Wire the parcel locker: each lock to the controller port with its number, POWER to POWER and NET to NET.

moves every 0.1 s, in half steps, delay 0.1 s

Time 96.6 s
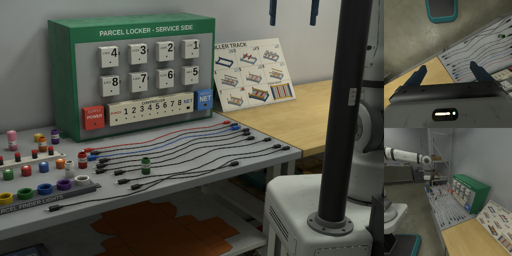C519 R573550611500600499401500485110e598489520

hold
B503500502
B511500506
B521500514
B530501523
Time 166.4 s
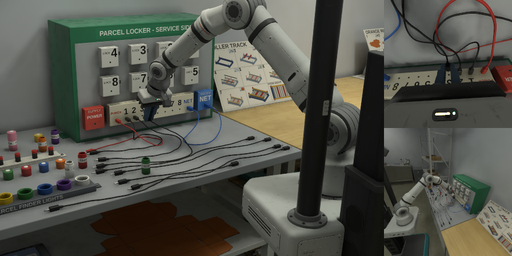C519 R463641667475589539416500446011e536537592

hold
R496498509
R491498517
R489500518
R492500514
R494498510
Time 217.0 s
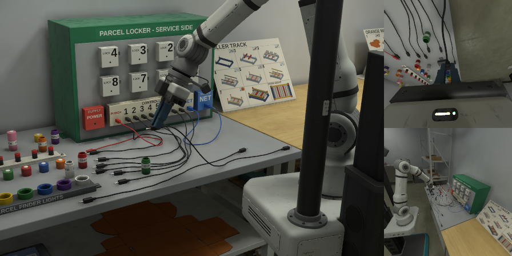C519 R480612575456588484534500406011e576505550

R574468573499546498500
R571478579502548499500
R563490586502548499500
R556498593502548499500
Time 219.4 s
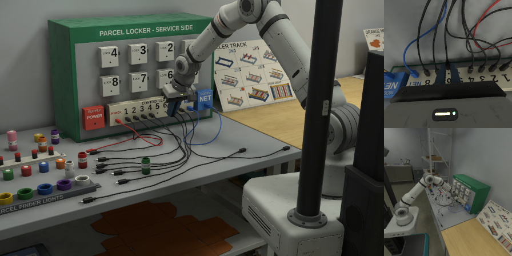C519 R483640680474589539416500446011e547534598

hold
R494500510
R489498518499502498500
R489500518
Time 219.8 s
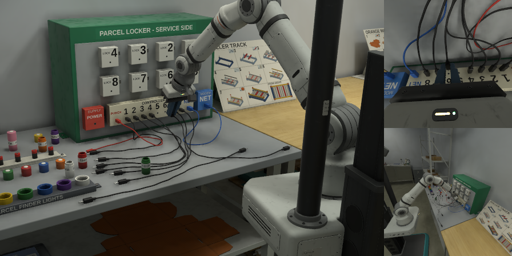C519 R483641681475589539416500446011e546535599

R492498514
R493498511
R493500511
hold
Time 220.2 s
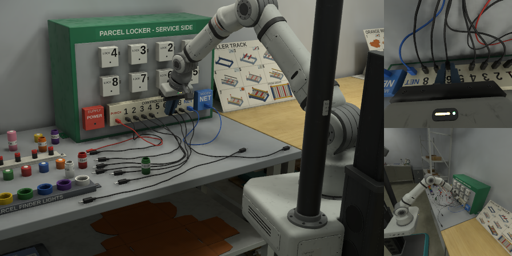C519 R481640684476589538416500446011e545537600

hold
hold
R494500506
R492500509
R493500508
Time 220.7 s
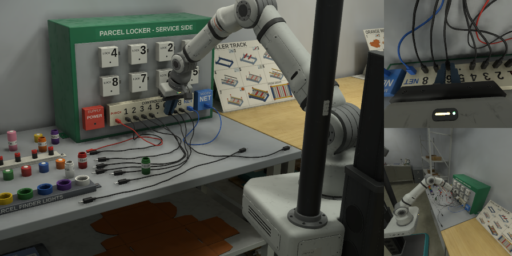C519 R480640685476589538415500447011e544538601

R496500505
hold
hold
R493500508
R491500512
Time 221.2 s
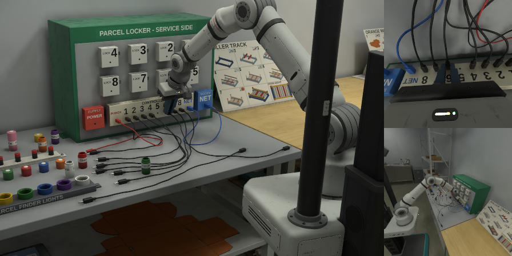C519 R480640685476589538416500446011e544539601

R488500516
R488500519504500502500
hold
hold
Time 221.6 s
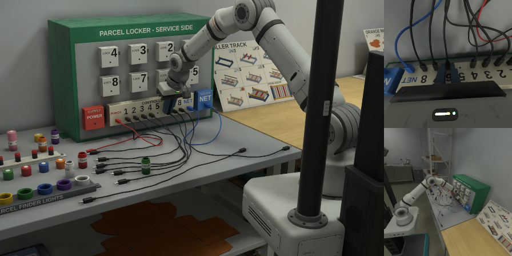C519 R479640686476590538416500446011e544540602

R490500515
R488500516
R493500508
R500500500
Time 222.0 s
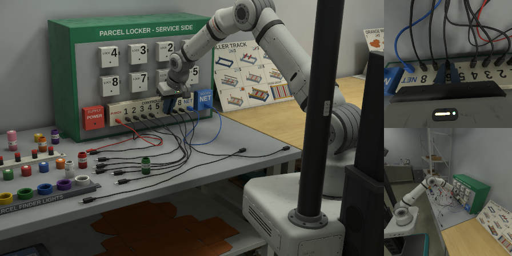C519 R479640686477590538416500446011e544540602

R501500497
hold
hold
hold
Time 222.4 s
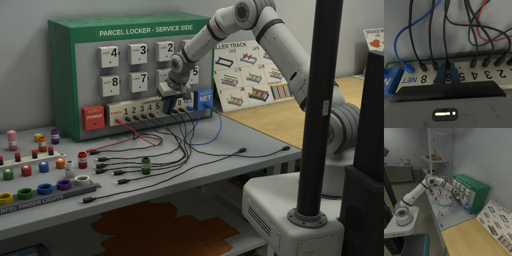C519 R479641686475589539416500447011e544539601

hold
R501498497500500500510
hold
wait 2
R505492493
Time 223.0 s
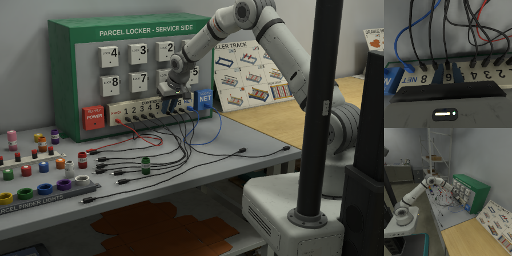C519 R479640686475589539415500447021e544539601

R511474480
R515458454497496499500
R515456427497490499500
R506466402496482498500
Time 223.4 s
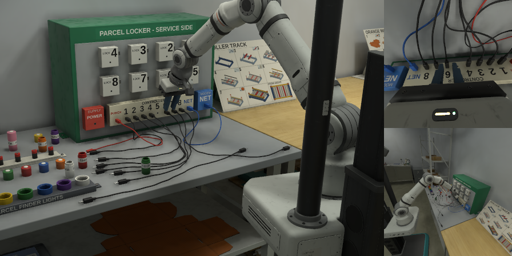C519 R482634677474589538417500444021e548531594

R492478385495474496500
R475486380493468495500
R466492381492464493500
R458494383493462492500
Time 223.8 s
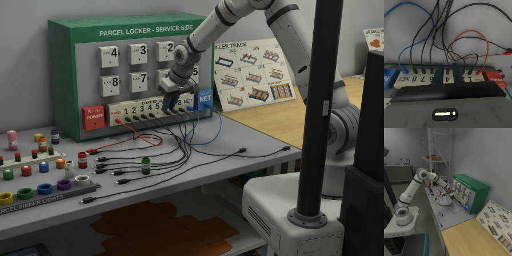C519 R479630653470591528431500427021e551522583

R454494384494460494500
R452496385494460494500
R451496387495460496500
R450498388496460498500
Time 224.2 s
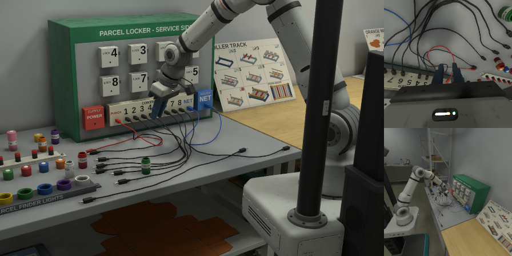C519 R470629629468593517454500411021e549519574

R450498388499462498500
R450498388499462498500
R450498388498460501500
R450500388498460501500
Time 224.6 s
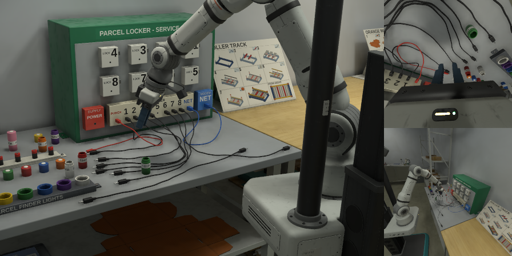C519 R459629605466594507481500402021e546518566

R450502388499460503500
R450502388499460505500
R450502388499460505500
R450504388499460505500
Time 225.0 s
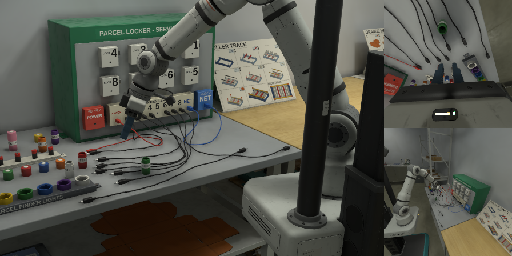C519 R449629582463593496510500400021e542518559

R448506389498460508500
R449510391496460509500
R452514392496462509500
R454520400497464506500
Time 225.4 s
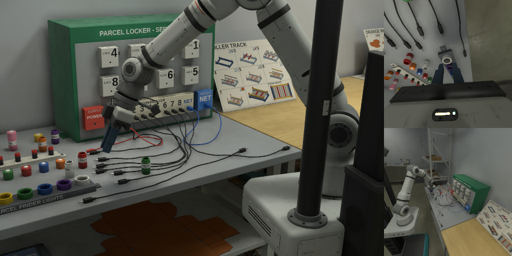C519 R439631558461590484538499407021e536521553

R460526415497470506500
R471530438496478505500
R484532463498486504500
R492524482
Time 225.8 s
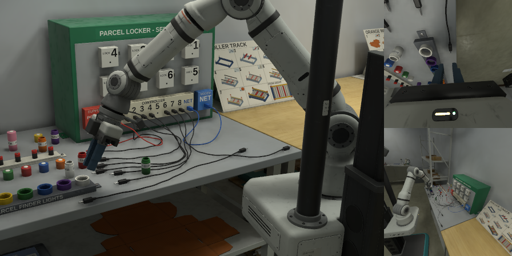C519 R433637544462589475553499415021e529526550

hold
hold
R501500502
hold
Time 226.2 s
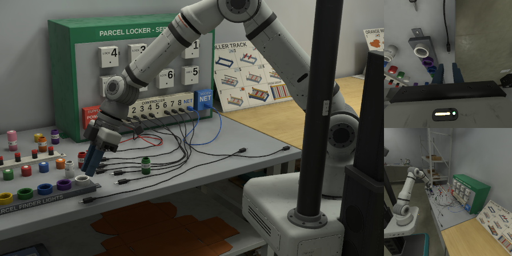C519 R433639543461589475553499415021e528527549

hold
R502508496
R506520494498500501500
R504530495
R502536499
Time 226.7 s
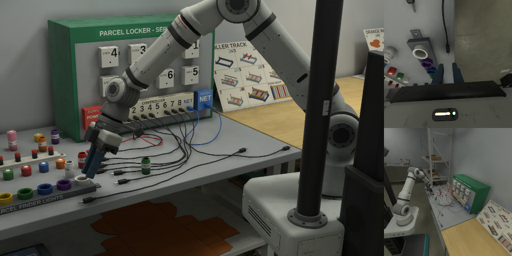C519 R434642543461588474553499415021e526528549

R501544497
R501550497
R500550500
R501546502
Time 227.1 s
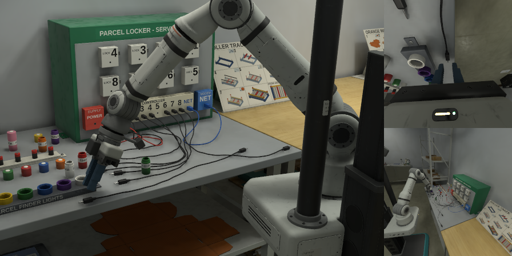C519 R434651542461588474553499416021e522533550

R500534500
R500524500
hold
hold
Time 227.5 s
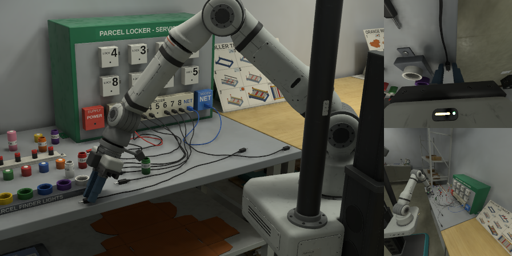C519 R434658542461588474553499415021e519536550

hold
R500500500500500500479
hold
hold
hold
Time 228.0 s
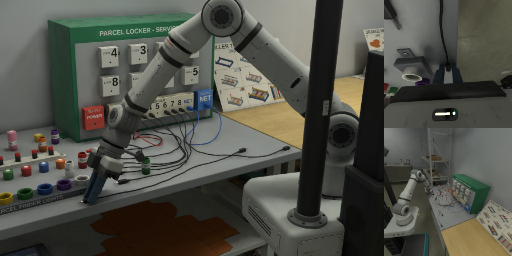C519 R434658542461588474553499415012e519536550

hold
hold
R500488500
R500468500
R504438502500502500500
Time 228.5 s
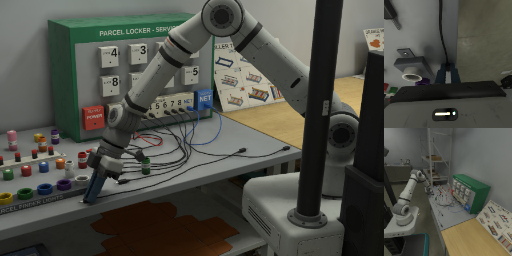C519 R434656542461588474553499415011e520534550

R507412505500504500500
R518392511500510500500
R526382517500516500500
R539380524500522500500
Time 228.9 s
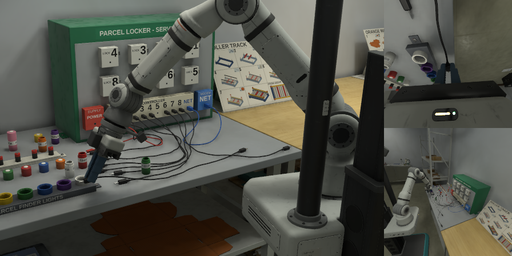C519 R436637544459588476549499413011e533523549

R550386531500528500500
R561396539500532500500
R570404545500534500500
R576414551501536497500
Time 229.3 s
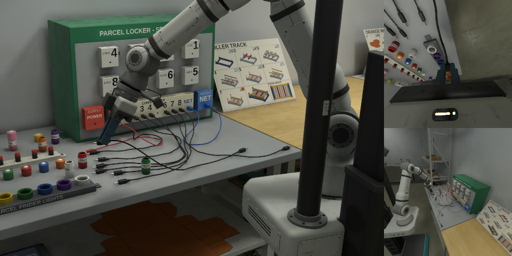C519 R447614551455588485530499405011e555511548

R581424557501538497500
R584434562500540500500
R586442566500540500500
R587448572501540497500
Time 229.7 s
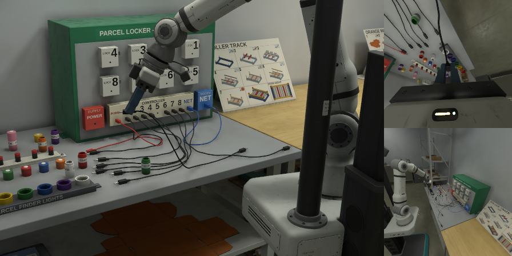C519 R464598564453588498503499400011e576505546

R586454577501540497500
R585464583500540500500
R582474591500540500500
R575486598501540497500
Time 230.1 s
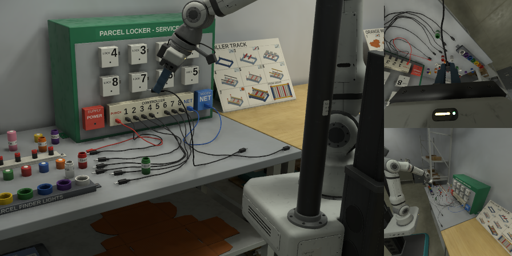C519 R481589580454588511475499403011e591503542

R564500607501540497500
R549518613502538499500
R531536618500536500500
R513552619500534500500
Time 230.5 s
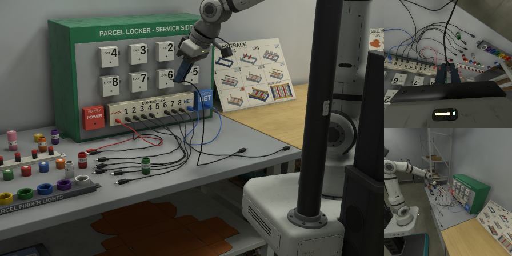C519 R494591606460588524447499415011e589503544

R498562617502530499500
R490570612502526499500
R484576608500524500500
R480582606500522500500
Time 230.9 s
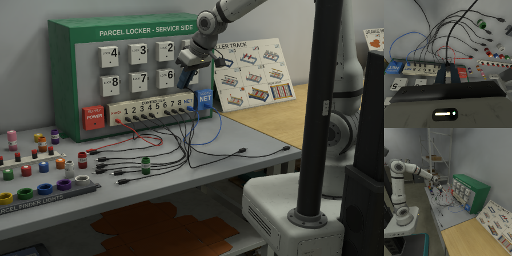C519 R493603626465589531433499426011e574506558

R476586604502520499500
R475588602502518499500
R474588600500518500500
R473588601500516500500
